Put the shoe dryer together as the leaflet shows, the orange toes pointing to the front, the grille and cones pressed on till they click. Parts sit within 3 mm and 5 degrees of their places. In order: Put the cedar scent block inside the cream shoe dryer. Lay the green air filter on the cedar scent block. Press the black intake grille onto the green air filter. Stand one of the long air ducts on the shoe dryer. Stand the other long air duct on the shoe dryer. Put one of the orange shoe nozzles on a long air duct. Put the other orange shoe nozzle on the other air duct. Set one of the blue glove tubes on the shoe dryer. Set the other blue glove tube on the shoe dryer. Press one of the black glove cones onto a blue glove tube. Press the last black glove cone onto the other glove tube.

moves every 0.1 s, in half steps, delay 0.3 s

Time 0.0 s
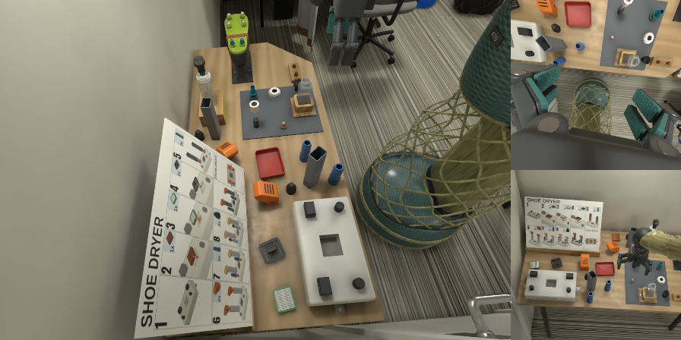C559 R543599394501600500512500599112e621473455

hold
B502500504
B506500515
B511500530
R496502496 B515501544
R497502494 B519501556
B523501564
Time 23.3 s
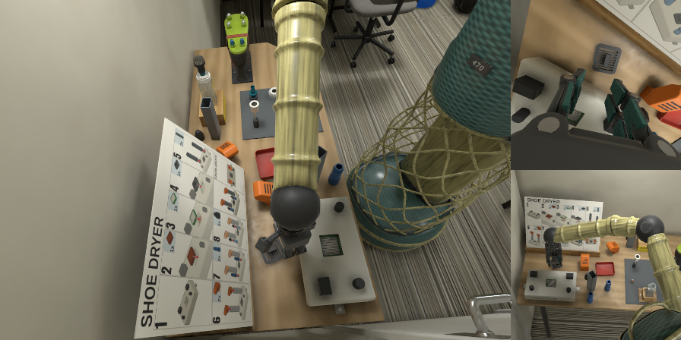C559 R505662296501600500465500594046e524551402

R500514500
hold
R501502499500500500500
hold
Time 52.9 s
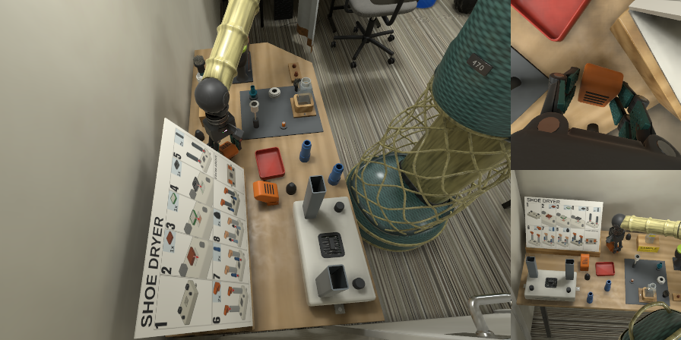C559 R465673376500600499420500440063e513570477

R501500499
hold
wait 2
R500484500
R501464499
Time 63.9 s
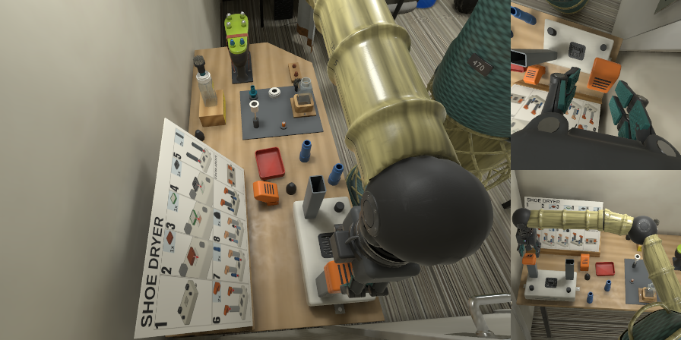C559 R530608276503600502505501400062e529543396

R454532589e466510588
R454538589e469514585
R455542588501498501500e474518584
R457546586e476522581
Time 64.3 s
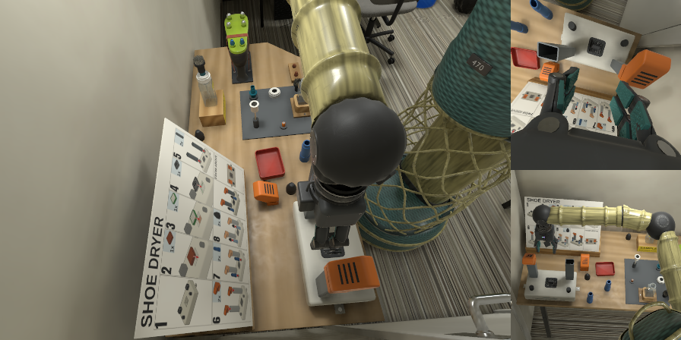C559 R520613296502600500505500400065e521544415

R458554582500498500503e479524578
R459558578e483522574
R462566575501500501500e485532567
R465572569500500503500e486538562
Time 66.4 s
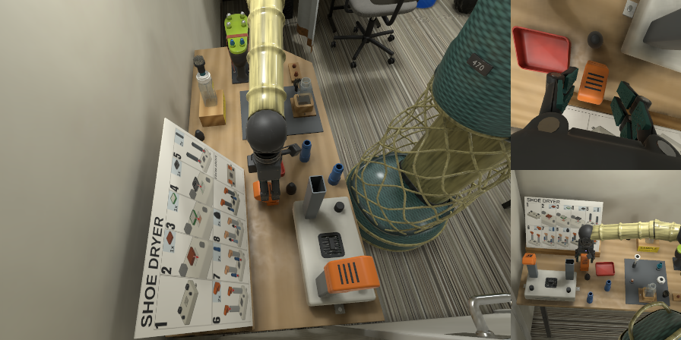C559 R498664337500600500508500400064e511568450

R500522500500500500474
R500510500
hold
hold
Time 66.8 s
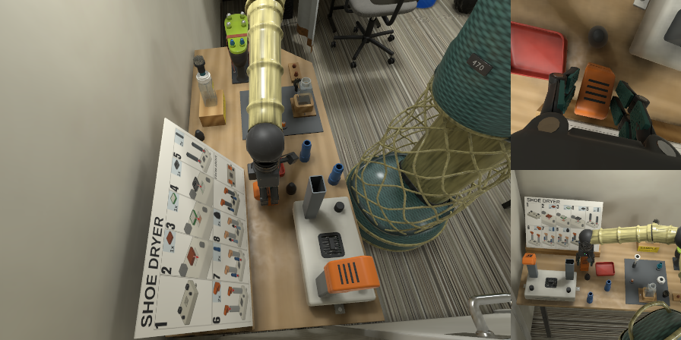C559 R498673337500600500509500400053e510573449

R501488499
R501466499501502501500
R506432503500516503500e504460513
R510412507501534501500e506454520
R513418510501552501500e507450516
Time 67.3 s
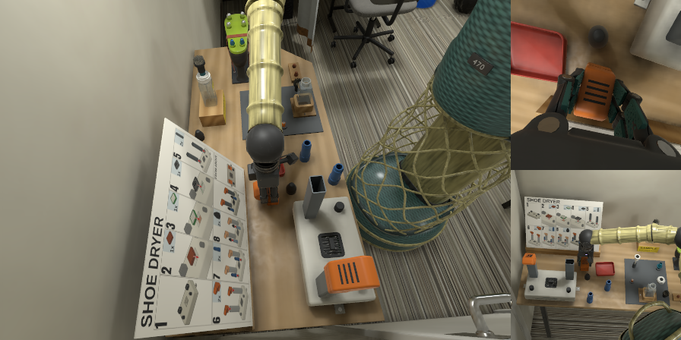C559 R498671337500600500508500400049e510571449

R513434510503564500500e509448508
R516446510504568501500e508454503
R516450510504570501500e508460500
R518454510506570500500e508462500
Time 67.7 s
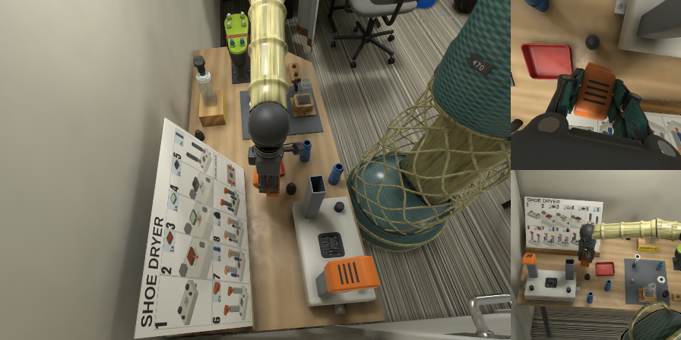C559 R500655339498600501478500402049e512560453

R517456508504570499500e508464500
R520456508504570499500e510460501
R521456510504570499500e510464501
R523454508504570499500e510464501
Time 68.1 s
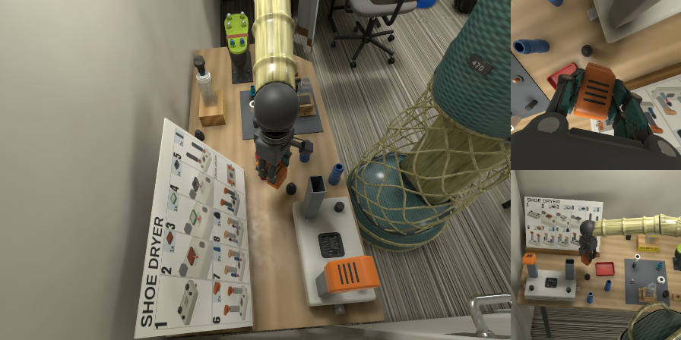C559 R504644341499600505432503427049e514552454

R524458507506570497500e510466504
R525458506504570496500e511466503
R525458503504570496500e513464504
R525456503504570496500e514462506
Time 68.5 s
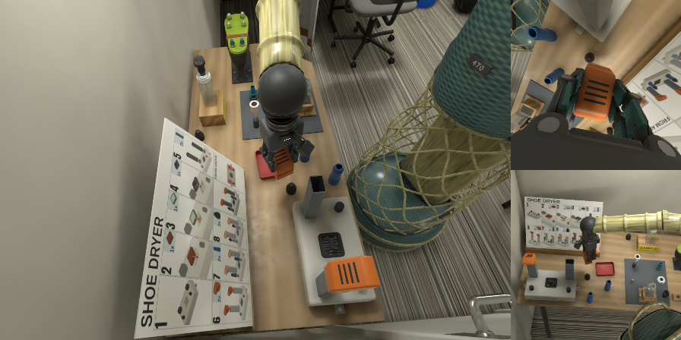C559 R508634343502600507404504472049e516544454

R527458501501570496500e513466507
R527460496501570496500e514466508
R528458491503570494500e514466506
R528460486501570493500e516466501
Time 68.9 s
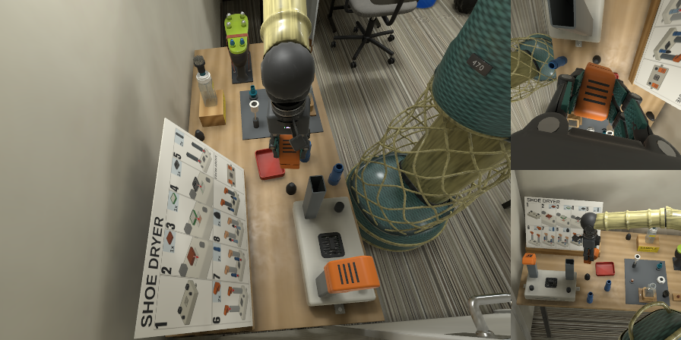C559 R515624344509599507406507532049e519535456

R525462480500568494500e517464500
R524464476500568494500e517464497
R521464467499570496500e517464491
R520466455497568494500
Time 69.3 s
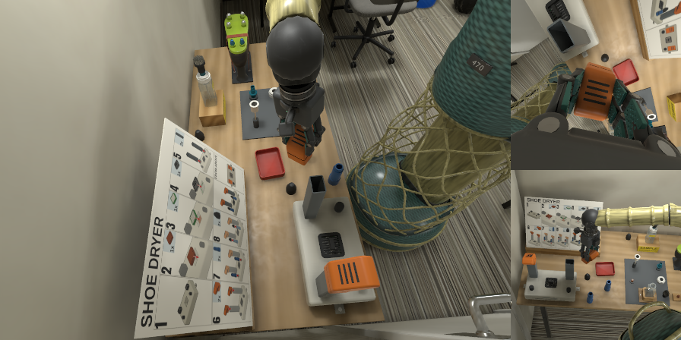C559 R520615341515599501436509576049e523527456

R518472442497562494500
R514488435499546496500e514476452
R510506439499526499500e504496450
R503516460499512501500e498506465
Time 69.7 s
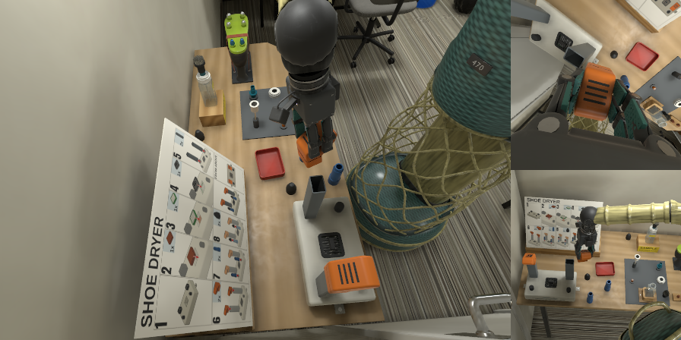C559 R524609333517598493476511596049e527519451

R501520484e496508484
R501514499e497506497
R503506500e499502499
hold
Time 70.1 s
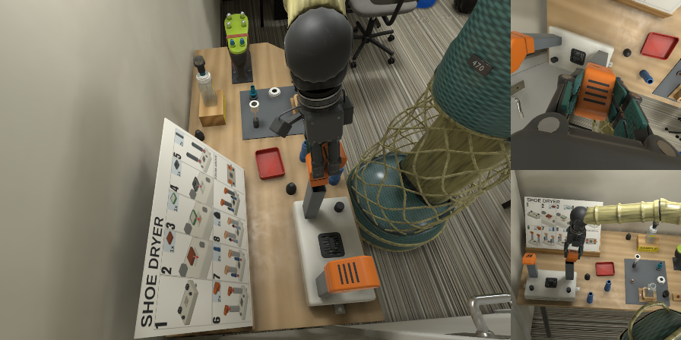C559 R526611323516598490494511599049e527519443

hold
hold
hold
R497504500499500493500
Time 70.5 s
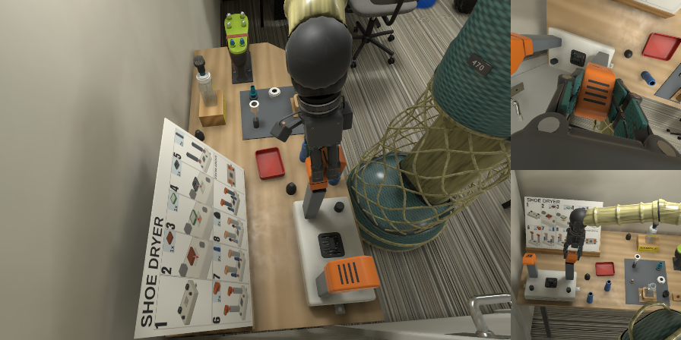C559 R526612323516598489494512599049e527519443

R496510501497500489500
R496512501497500492500
R499512499
R507508496
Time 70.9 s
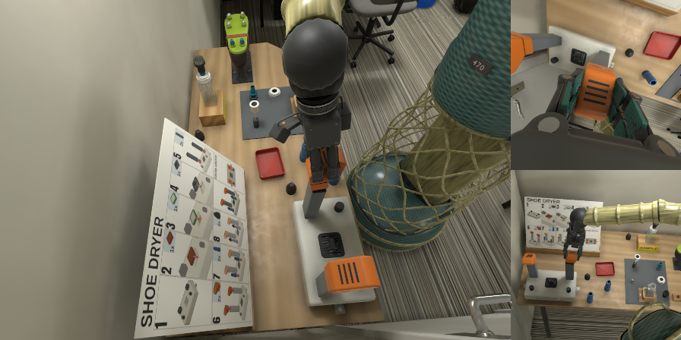C559 R526613323520597489494513599049e525522444

R513502490503500503500
R514502489509500511500
R517506489513500521500
R517508489516500527500e538448442
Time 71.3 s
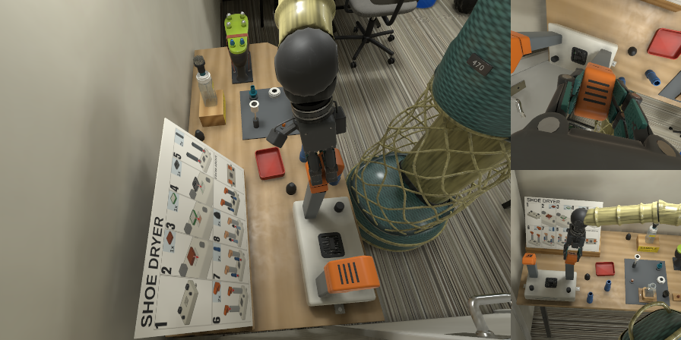C559 R527615322521597489494513599049e525523443

R516508490516500527500e538454442
R508510497511500517500
R500514503
R496520504
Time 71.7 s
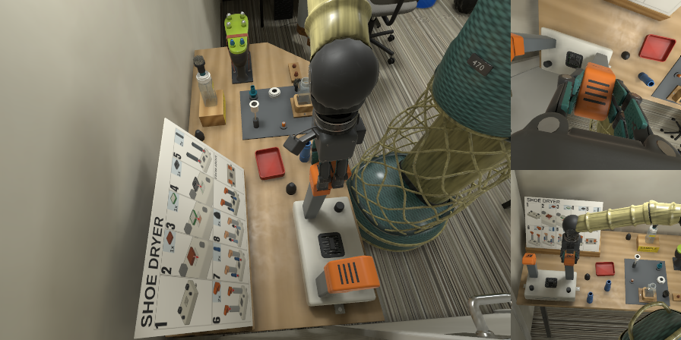C559 R530617320503600499493501600049e532513431

R497526503
R501516499
hold
hold
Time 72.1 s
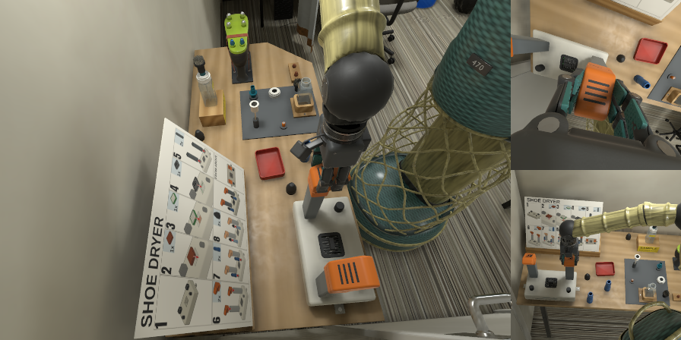C559 R529621320501600501493499600049e533513429

R500506500
R500506500499500499513
hold
hold
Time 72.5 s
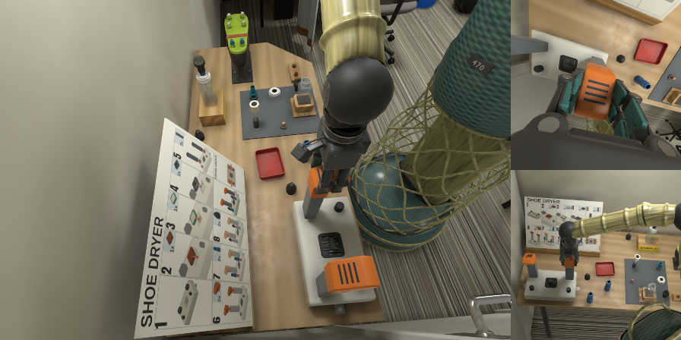C559 R529621320500600502493498600049e533512428

hold
R501494499
R501482499
R500466500e504492510
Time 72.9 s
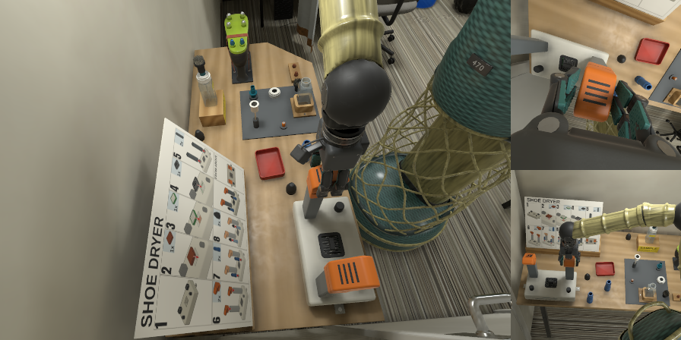C559 R529622320501600501493499600062e533513428

R500448500e507486516
R497442506e509480520
R483450523e506482534
R471466547501498501495e502488552
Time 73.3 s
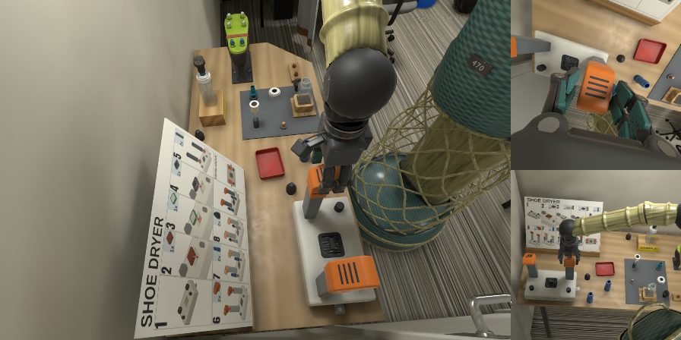C559 R529615320501600501493499600062e534511430

R465486575500498503500e498492574
R468504595499498504493e496494589
R481520602499498507500e502494592
R496530600500498508496e506494588
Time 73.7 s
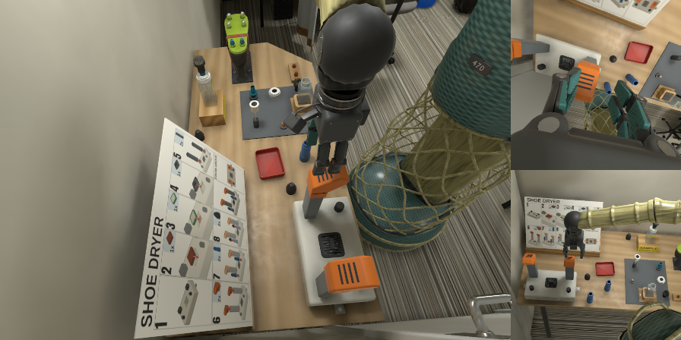C559 R524607330500600501492499600057e535508442

R512540596500496508500e509494579
R523546590500496508500e510494569
R534556582500496508500e509498557
R541564572500496508500e507500541
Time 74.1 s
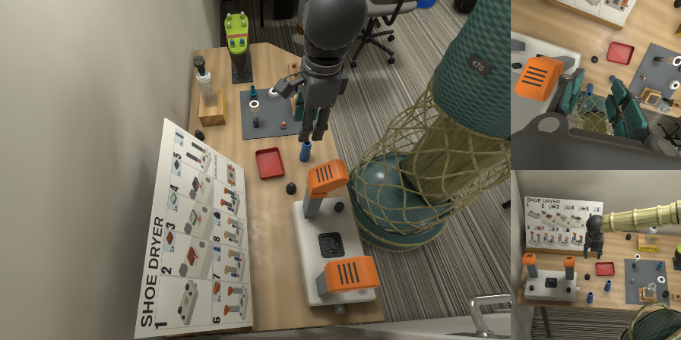C559 R523614352494600499490500599048e535506462

R546574562500496508500e502504524
R544582552500496506500e496508507
R537590539500498506500e486516486
R527598530500498506500e476526470
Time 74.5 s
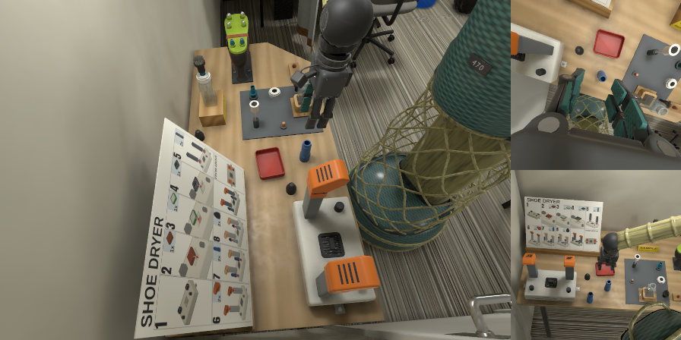C559 R531628369487599498487500599048e537507471

R514592517e470534465
R504582507e469538466
R497558503499500501500
R497532500
